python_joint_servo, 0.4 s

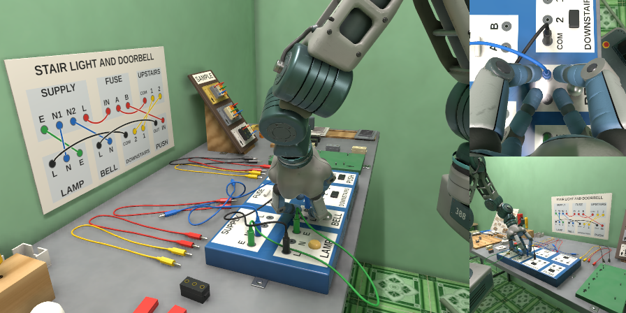R joints -23 33 24 130 39 35 -131, 406 -153 68, -33 -47 -82, -25 88 -40, 27, tips 0 -23 158, 22 0 157, 0 23 157, -23 0 157. Torso joints 571. Base. Camera 651 449 396, -16 -93 -33, -98 18 -5
arm.servo_j([-0.399, 0.568, 0.415, 2.269, 0.687, 0.618, -2.284])
arm.gripper.move(0.027)
arm.move_thumb(0.000, -0.023, 0.158)
arm.move_index(0.022, 0.000, 0.157)
arm.move_middle(0.000, 0.023, 0.157)
arm.move_ring(-0.023, 0.000, 0.157)
torso.move(0.571)
base.move(0.000, 0.000, 0.000)

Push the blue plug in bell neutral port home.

arm.servo_j([-0.297, 0.792, 0.167, 2.373, 0.350, 0.603, -2.448])
arm.gripper.move(0.028)
arm.move_index(0.023, 0.000, 0.157)
arm.move_middle(0.000, 0.024, 0.157)
arm.move_ring(-0.024, 0.000, 0.157)
